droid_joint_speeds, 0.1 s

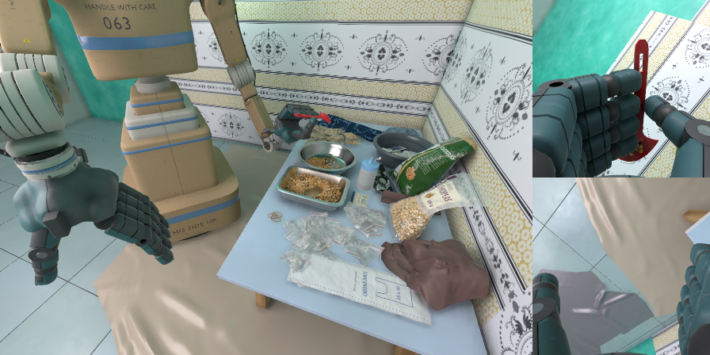R joints 61 6 55 9 -101 -76, 696 -139 218, 1 0 -100, 0 100 0, 156, tips 0 -96 181, 43 93 184, 14 93 184, -14 93 184, -43 93 184. L joints -5 18 48 -148 -102 -157, 319 508 241, 63 27 73, 77 -9 -63, 6, tips 0 43 181, 43 10 166, 14 10 166, -14 11 166, -43 10 166. Torso joints 222. Camera 1057 17 575, -74 32 -59, 40 92 -1

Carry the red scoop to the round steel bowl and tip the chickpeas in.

[0.00, 0.00, 0.00, 0.00, 0.00, 0.00, 0.00, 0.000, 0.000, 0.000, 0.000, 0.000, 0.000, 0.000, 0.000, 0.000, 0.000, 0.000, 0.000, 0.000, 0.000, 0.000, 0.00, 0.00, 0.00, 0.00, 0.00, 0.00, 0.98, 0.000, 0.000, 0.000, 0.000, 0.000, 0.000, 0.000, 0.000, 0.000, 0.000, 0.000, 0.000, 0.000, 0.000, 0.000, 0.000]
